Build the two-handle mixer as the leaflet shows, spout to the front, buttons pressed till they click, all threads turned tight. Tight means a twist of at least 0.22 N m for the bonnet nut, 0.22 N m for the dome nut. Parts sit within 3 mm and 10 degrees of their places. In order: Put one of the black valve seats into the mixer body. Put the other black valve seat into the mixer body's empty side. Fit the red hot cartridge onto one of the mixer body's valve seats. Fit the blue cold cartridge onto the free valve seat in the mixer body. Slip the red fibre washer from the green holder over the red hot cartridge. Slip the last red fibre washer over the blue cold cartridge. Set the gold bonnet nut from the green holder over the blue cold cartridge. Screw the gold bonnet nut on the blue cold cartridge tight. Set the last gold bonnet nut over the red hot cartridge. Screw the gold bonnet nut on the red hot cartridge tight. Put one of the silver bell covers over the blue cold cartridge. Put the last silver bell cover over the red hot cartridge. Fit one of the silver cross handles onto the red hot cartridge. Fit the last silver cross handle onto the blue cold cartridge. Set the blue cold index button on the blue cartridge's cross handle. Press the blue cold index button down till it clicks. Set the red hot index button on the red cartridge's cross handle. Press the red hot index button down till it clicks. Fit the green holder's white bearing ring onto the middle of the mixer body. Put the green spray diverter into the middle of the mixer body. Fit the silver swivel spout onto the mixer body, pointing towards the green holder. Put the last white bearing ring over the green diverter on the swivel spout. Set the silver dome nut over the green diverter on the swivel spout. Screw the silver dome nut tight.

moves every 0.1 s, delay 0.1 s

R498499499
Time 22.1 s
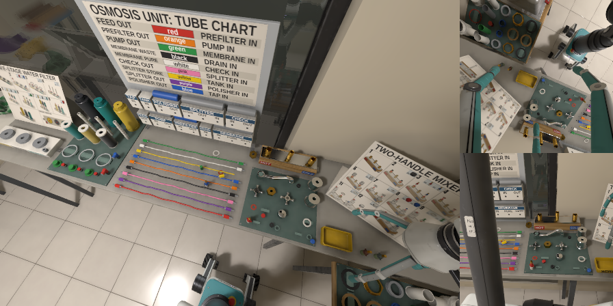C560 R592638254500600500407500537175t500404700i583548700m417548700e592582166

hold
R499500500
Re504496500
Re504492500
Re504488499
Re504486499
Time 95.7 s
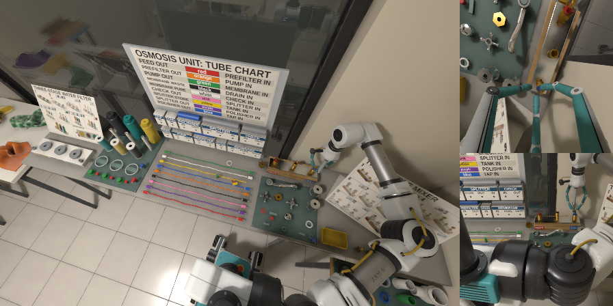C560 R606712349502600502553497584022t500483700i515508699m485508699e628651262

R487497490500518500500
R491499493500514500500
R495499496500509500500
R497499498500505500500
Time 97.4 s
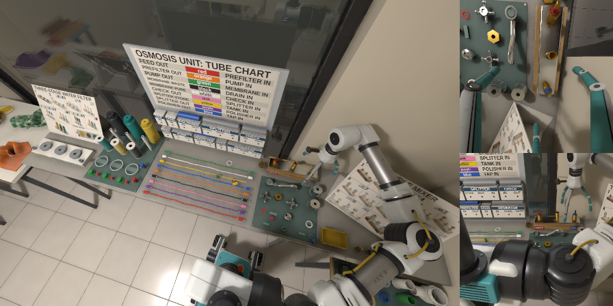C560 R603712346502600502569497573175t500404700i583548700m417548700e628650260

R498499499500505500500t500505500i496497500m505497500
R497500498500510500500t500511500i491494500m510494500
R494501496500516500500t500511500i491494500m509495499
R492502494500521500500t500511500i491495500m508495499
R489502493500524500500t500511499i491495499m508495499
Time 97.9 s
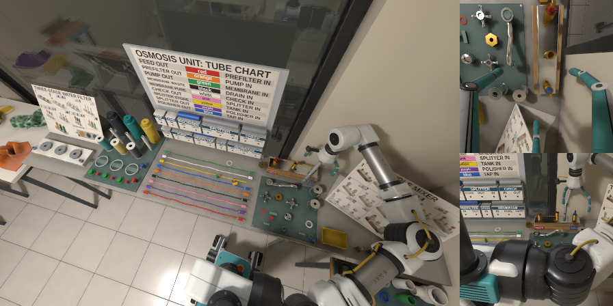C560 R603712346502600502577497564157t500415700i573542700m427542700e629650260

R488503492501525500500t500511500i491495500m510494500
R486503491501525500500t500511500i491495500m510494500
R486504490501525501500t500513500i490494500m510494500
R485504490500525501500t500511500i491495500m510494500
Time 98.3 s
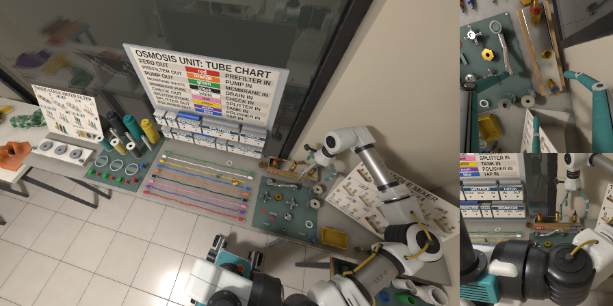C560 R599714343503600502593497537125t500432700i560535700m440534700e629651259

R484505490500525501500t500511500i491495500m510494500
R484505490500525500500t500512500i490494500m511494500
R483505489500525500500t500512500i490494500m510494500
R484504489500525500500t500512500i490494500m510494500
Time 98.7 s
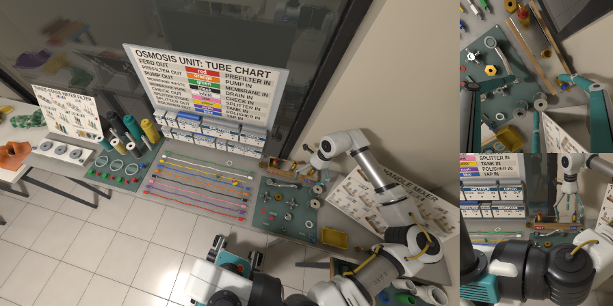C560 R594716340502600501599497510095t500448700i548527700m453527699e630652259

R483505489500525500500t500512494i490494500m511494498e502499496
R483505489500525500500t500512485i490494494m511494490e501500498
R483505488500525500500t500512475i490494484m510494479
R483505488500525500500t500512475i490494473m510494471
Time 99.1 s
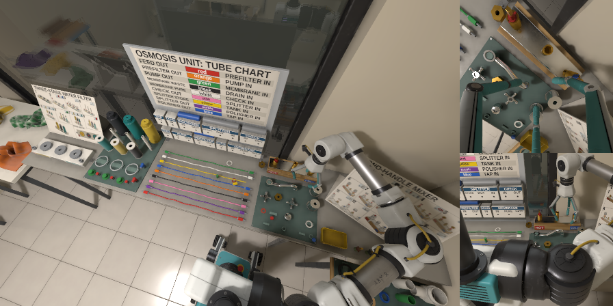C560 R589718337503600501599498485066t500462689i536520696m467519693e630652258

R483506488501526500500t500511484i490495475m509495479
R483506488501526500500t500503493i491495484m508496489
R482506488500525501500t500501498i497499494m502499497
R482505488500525501500t500503499i498499498m503498499
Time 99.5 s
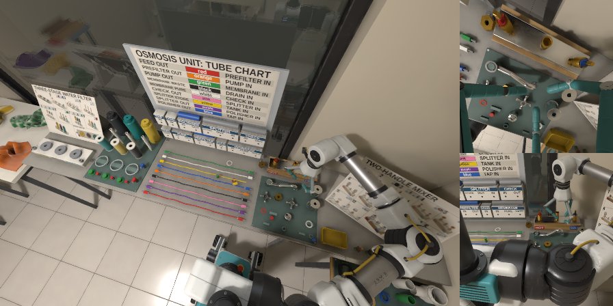C560 R584720333503600501590498457040t500473668i523513668m478513668e630653258

R482506488500525501500t500502499i498499499
R482506489500525500500t500504498i494496498m506497498
R483506488500525500500t500501500i499499500m501500500
R482506488500525500500t500505499i496498498m504498498
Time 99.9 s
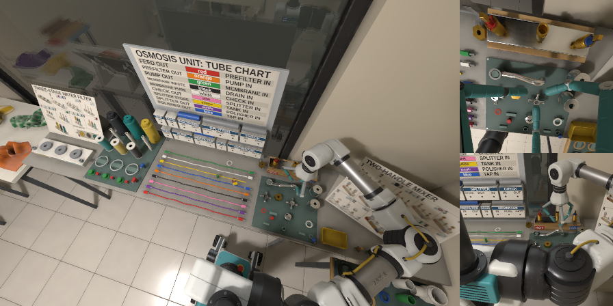C560 R578722329502600500573498431031t500477666i519511666m482511666e630654259

R482506488500525500500t500500501i501501501m498501501
R482506488501526500500t500499501m498501501
R482506488500526500500e501501499
R482506488500525500500
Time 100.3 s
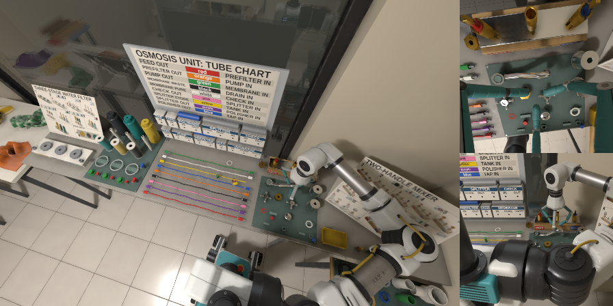C560 R573725326502600500550499413033t500477667i519512667m480512667e630655259

R482506488500525500500i501500500
R482507488500525500500
R482507488500525500500
R483506488500525501500
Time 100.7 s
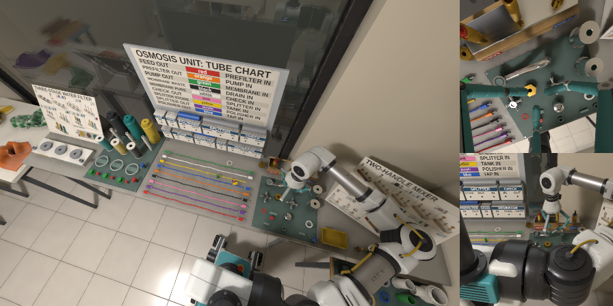C560 R568727322502600499524499403034t500477667i520512667m480512667e629656260

R483506488501525501500
R483506488501525500500
R483507488500525500500
R482507488500525500500
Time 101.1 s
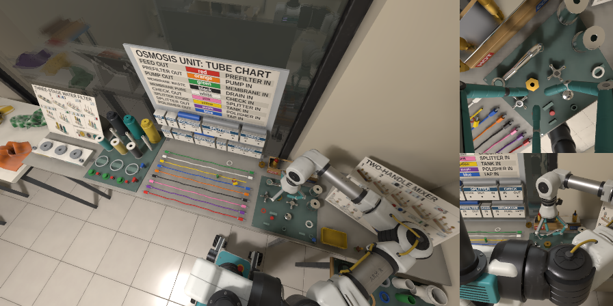C560 R563729319502600500499500400034t500477667i520512667m480512667e628658262

R483507488500526500500
R483507488500526500500e499502502
R483507488500525500500
R483507489500525500500
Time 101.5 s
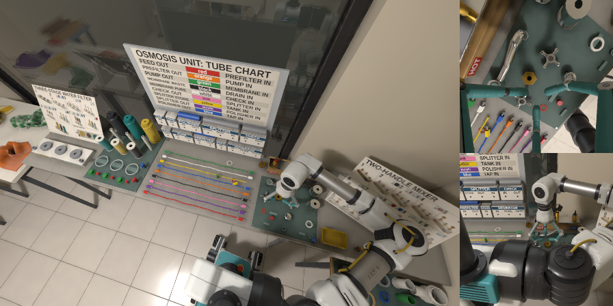C560 R557733315501600499468500405034t500477667i520512667m480512667e628659263

R483507489500525500500
R483507489500525501500
R484507489501525501500
R484508489501525500500
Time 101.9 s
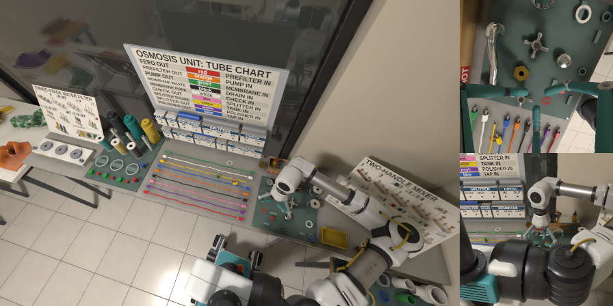C560 R553735312501600499445500416034t500477667i520512667m480512667e627661265

R484508489500525500500
R485508490500525500500
R485507490500526500500
R486507490500526500500
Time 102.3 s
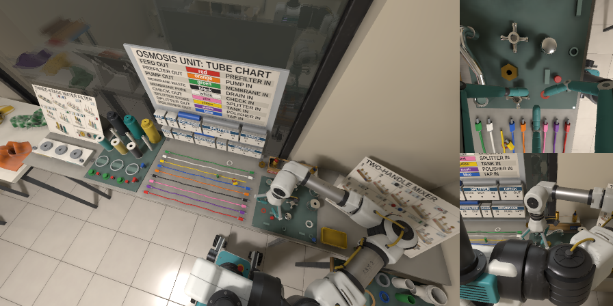C560 R548738309500600500424500435034t500477667i520512667m480512667e625663267

R486508490500525500500e499505503
R488508492500524500500
R490508493500523500500
R492506495501520500500
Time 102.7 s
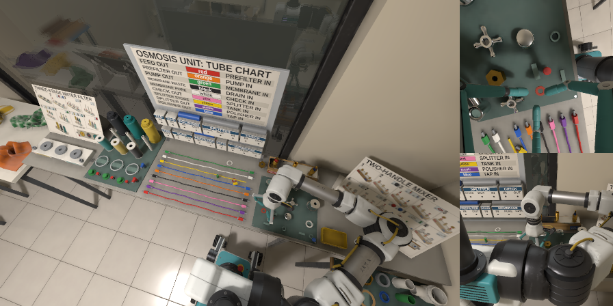C560 R544740306500600500409500459034t500477667i520512667m480512667e624664269

R494505496501516500500
R496506497500511500500
R497507498500507500500
R498506499
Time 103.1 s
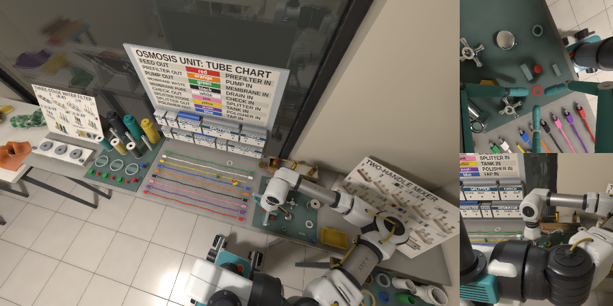C560 R543743305500600500403500476034t500477667i520512667m480512667e623666270

hold
hold
hold
R498508500
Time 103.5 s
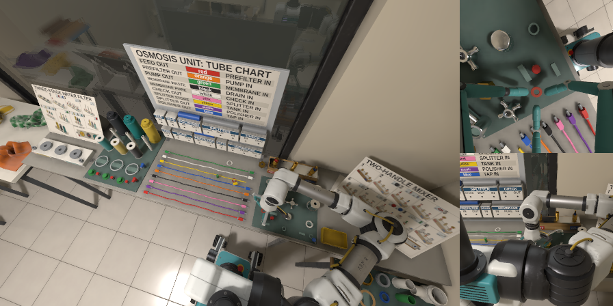C560 R542744305500600500403500477034t500477667i520512667m480512667e623667269

R497515500
R497519500
R498516500
R498510500
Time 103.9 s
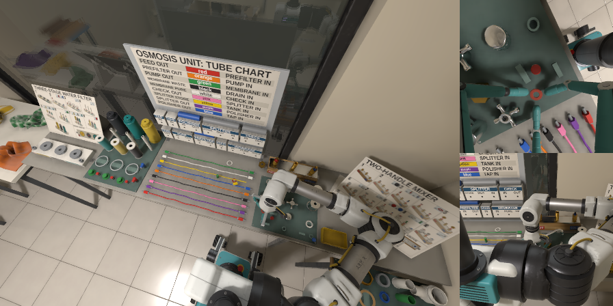C560 R542749305500600500403500477034t500477667i520512667m480512667e623669270

R499505500
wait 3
Rt500499501
Rt500501501i498499500m502499500
Rt500504501i496498500m504497500
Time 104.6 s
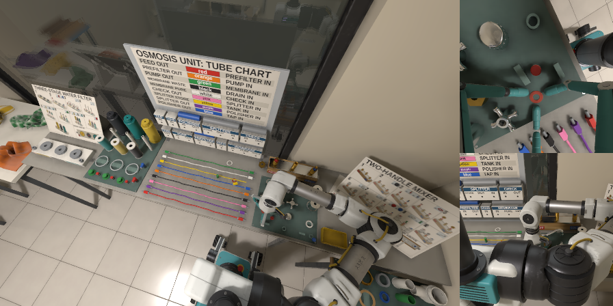C560 R542750305500600500403500477033t500477667i520511667m480512667e623670270

hold
R498501499t500504501i496498500m504498500
Rt500504501i496498500m504498500
Rt500504501i496498500m504498500
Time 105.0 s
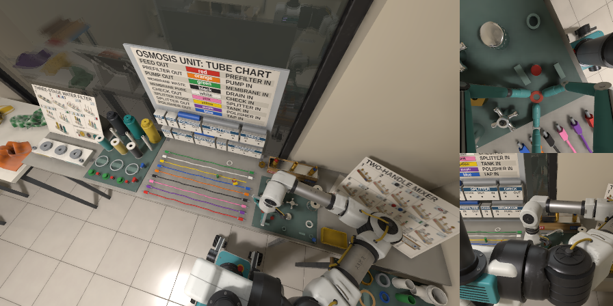C560 R542750305500600500403500477020t500483667i514508667m486508667e622670270

Rt500504501i496498500m504498500
Rt500504501i500500501m500500501
Rt500504501
Rt500501499i497498498m503498498
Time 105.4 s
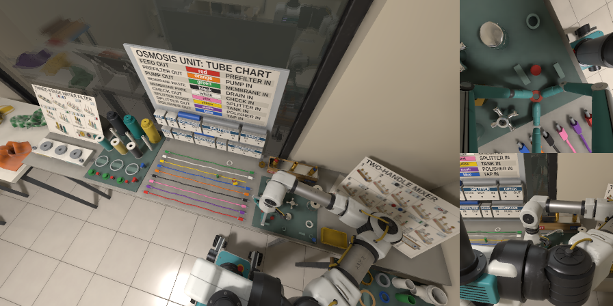C560 R542750305500600500403500477018t500487667i514508668m486509668e623670270

Rt500503497i491495495m509494495
Rt500507495i486493492m514492492
Rt500509495i485493492m515492492
R499503499
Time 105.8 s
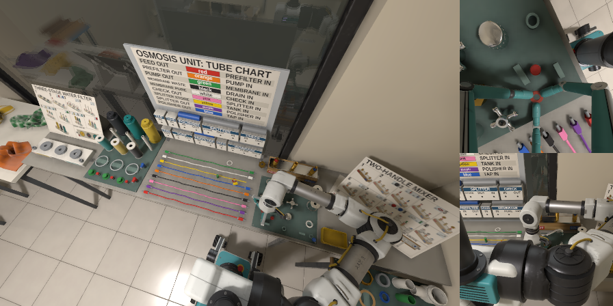C560 R542750305500600500403500477018t500487666i514507667m486508667e623670270

R499506499
R499508499
R499510499
R499511499
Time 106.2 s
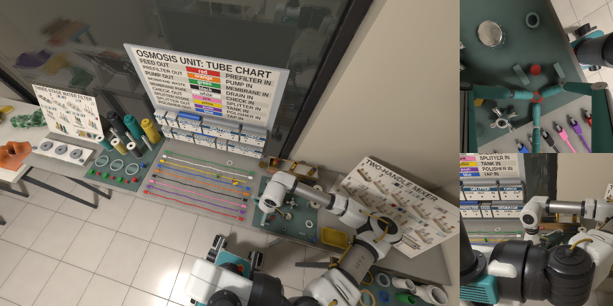C560 R542751306500600501403500477018t500487665i514507666m486508666e623671270

R499510499
R499507499
R499503499
R499500499
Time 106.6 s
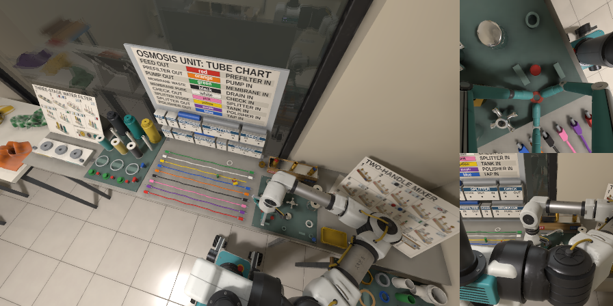C560 R542751306500600501403500477018t500487664i514507666m486508666e623671270

R499496499
R499493499e503493498
R499490499
R499490499t500510495i486493492
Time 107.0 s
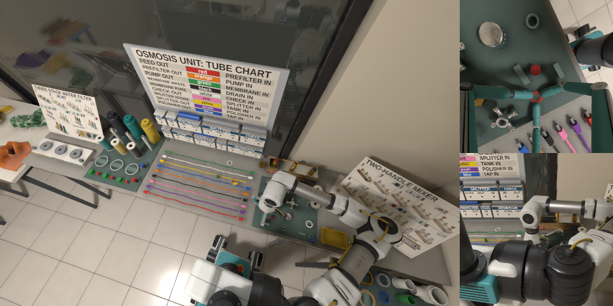C560 R542749305500600500403500477018t500487666i514507667m486508667e623669270

hold
hold
hold
hold
R499491501500501500500
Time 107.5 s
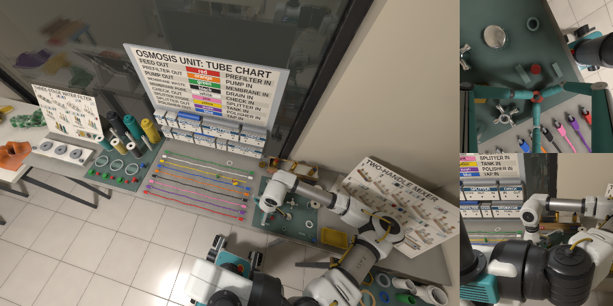C560 R542748305500600500403500477018t500487666i514507667m486508667e623668270

R500482503500502500500
R504472515500505500500
R508466527500508500500
R513458536500512500500
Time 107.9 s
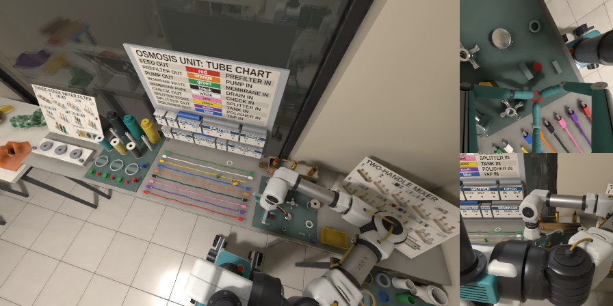C560 R544741309500600500402500482018t500487666i514507667m486508667e623665270

R514452538500515500500
R516450538500517500500
R516454539500517500500
R517465547500514500500
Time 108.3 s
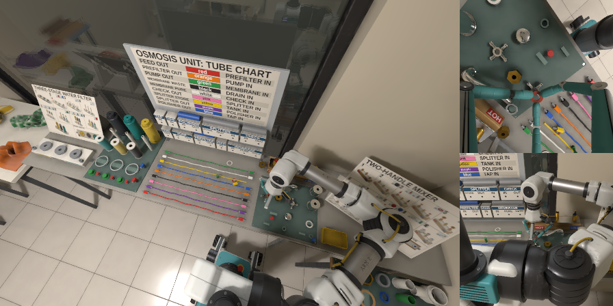C560 R549726321500600500400500499018t500487666i514507667m486508667e622658272

R518477556500511500500e490488513
R518487563501507500500e485491518
R519492566501505499500
R518496567501504499500
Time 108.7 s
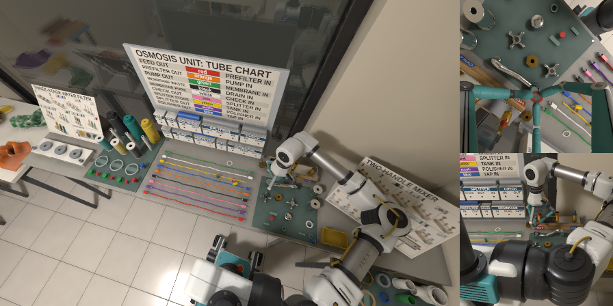C560 R556720343499600499400499510018t500487666i514507667m486508667e617654277

R518498566501503499500
R517500562501503500500
R515502554
R511505539501502499500m515491491
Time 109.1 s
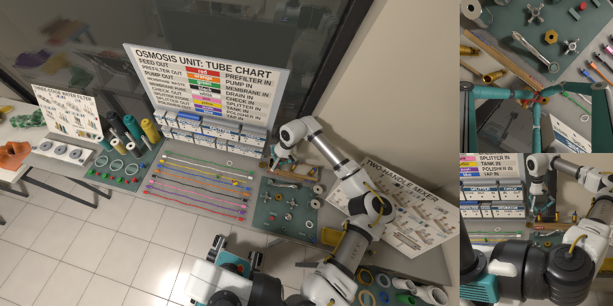C560 R561720360499600499401499513018t500487666i514507667m486508667e609654286

R506507524
R502506512501501499500
hold
hold
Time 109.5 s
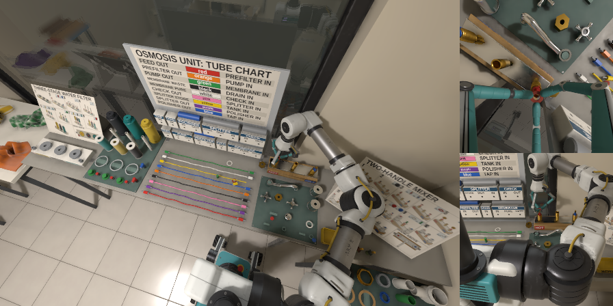C560 R564722367500600499401500514018t500487666i514507667m486508667e606654289

hold
R499499499
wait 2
R499500499
R498502499
R498503499
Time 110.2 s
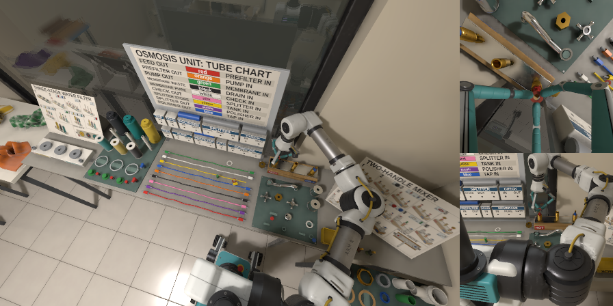C560 R564722367500600500401500514018t500487666i514507667m486508667e606654288

R499504500
R499504500
R499504500
R498504499
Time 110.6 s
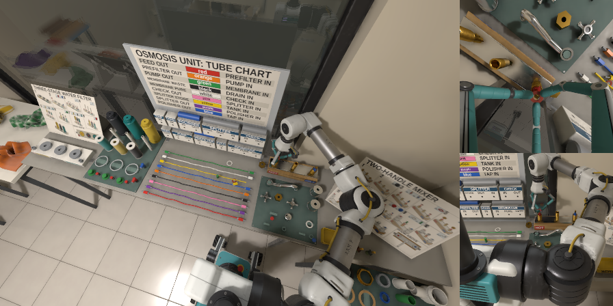C560 R564724367500600500401500514018t500487666i514507667m486508667e606655288

R498504499
R499505499
R499506499
R499506499
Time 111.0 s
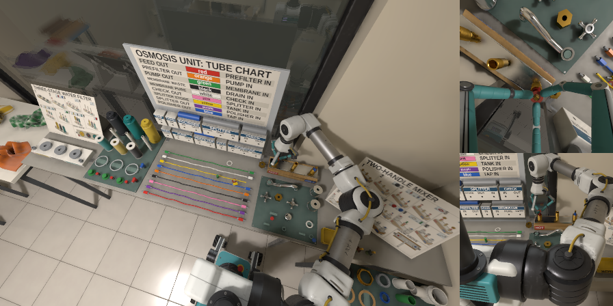C560 R563726367500600500401500514018t500487666i514507667m486508667e606656288

R499505500
R499504500
R499504500
R499505499
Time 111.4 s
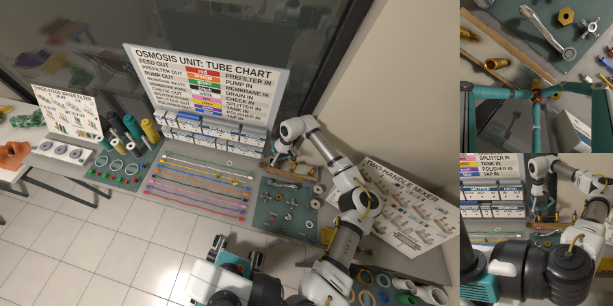C560 R564728367500600500401500514018t500487666i514507667m486508667e606657288

R499505499
R499505499
R498505499
R498504499
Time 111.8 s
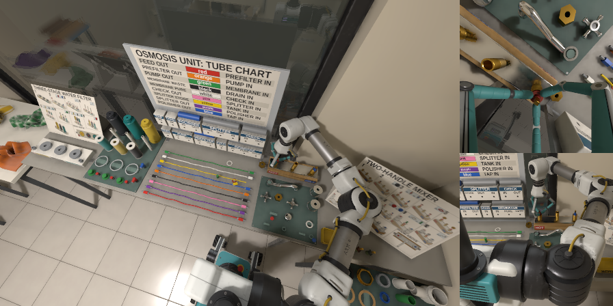C560 R564730367500600500401500514018t500487666i514507667m486508667e606658288

hold
R499501499
hold
hold
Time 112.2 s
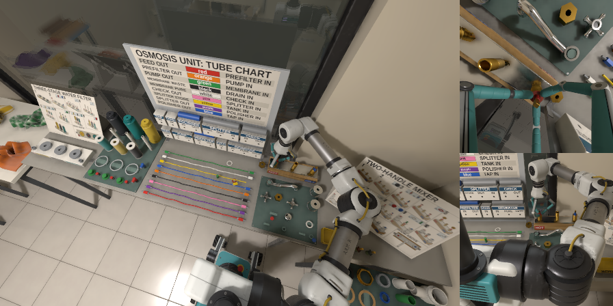C560 R563731367500600500401500514018t500487666i514507667m486508667e606659288

hold
Rt500508496i489495495m512493494
Rt500503499i496498499m504497499
R499499499t500499500i501500500m500500501
Rt500498500i501501500m499501500
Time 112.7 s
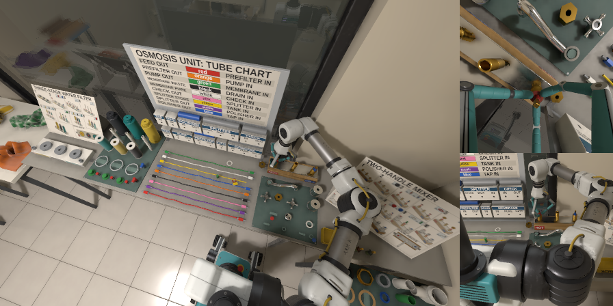C560 R564731367500600500401500514018t500486666i514507668m486508668e606659288

Rt500497500i502501500m498501500
Rt500497500i502502500m497502500
Rt500494500i505503500m494503500
Rt500495501i504503500m494503501
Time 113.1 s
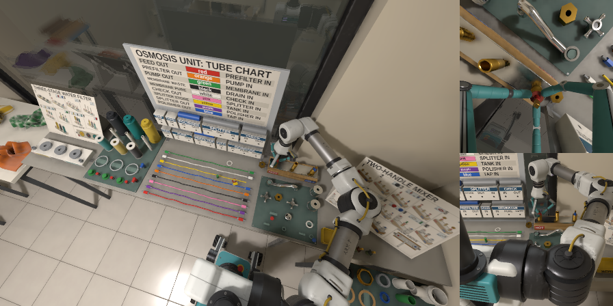C560 R564731367500600500401500514023t500483666i516508667m484509667e606659288

Rt500495501m494503501
Rt500498501m499501500
Ri500501500m501500500
hold
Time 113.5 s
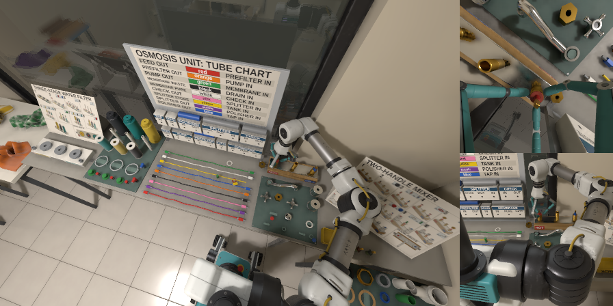C560 R564731367500600500401500514033t500478667i520511667m480512668e606659288

Rm501499500
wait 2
R499487500
R499476498
R497471493501499500500
R494476483
